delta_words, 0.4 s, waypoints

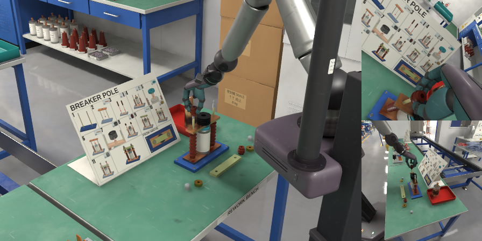R 52 727 1414, 0 100 0, -76 0 65, 18, tips 15 29 124, 23 62 125, 7 62 125, -11 42 56, -22 42 51. Camera 1756, 0 48 88, 100 -1 0

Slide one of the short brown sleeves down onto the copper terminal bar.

R left 1 down 19 near 1 tipaway 0 close 15t501512497i499494498m500493497r500500500l500500500
